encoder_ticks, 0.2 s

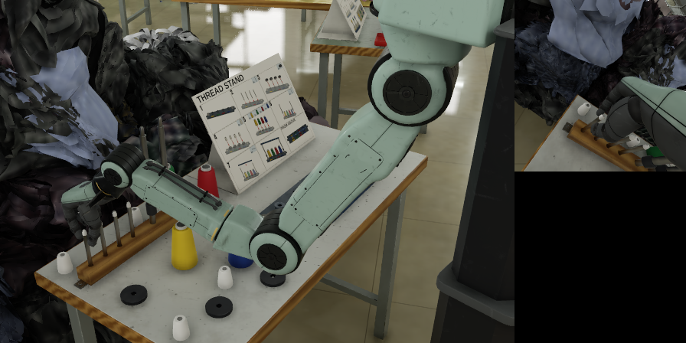R joints -22 24 89 -10 -73 14, 709 241 879, 8 2 -100, 99 13 8, 8, tips 19 36 149, 21 75 150, 8 53 90, -13 49 80. Torso joints 638. Camera -336 761 1695, 60 -62 -51, -72 -69 -1
1795,2326,3058,1936,1221,2208,8,19,36,149,21,75,150,8,53,90,-13,49,80,638

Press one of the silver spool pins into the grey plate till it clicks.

1795,2326,3058,1936,1221,2208,0,20,43,149,21,70,150,8,52,90,-13,48,80,638
